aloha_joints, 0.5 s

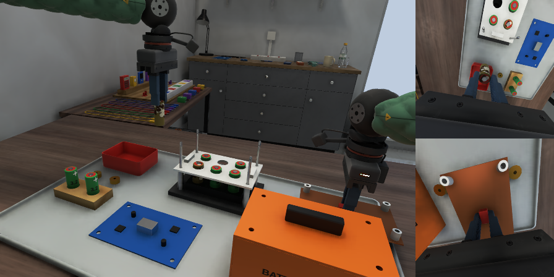R joints 100 49 -110 85 -83 78 -56, 887 -385 54, 0 0 -100, 100 1 0, 18. L joints 110 26 -108 80 -71 84 -40, 905 86 218, 0 0 -100, -100 0 0, 25. Torso joints 516. Camera 333 -270 389, 86 33 -38, 38 -93 5
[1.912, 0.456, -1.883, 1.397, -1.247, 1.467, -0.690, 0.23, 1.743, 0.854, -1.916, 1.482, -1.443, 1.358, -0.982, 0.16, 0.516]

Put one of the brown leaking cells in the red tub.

[1.874, 0.609, -1.930, 1.461, -1.307, 1.416, -0.780, 0.15, 1.744, 0.855, -1.916, 1.481, -1.442, 1.359, -0.984, 0.10, 0.516]
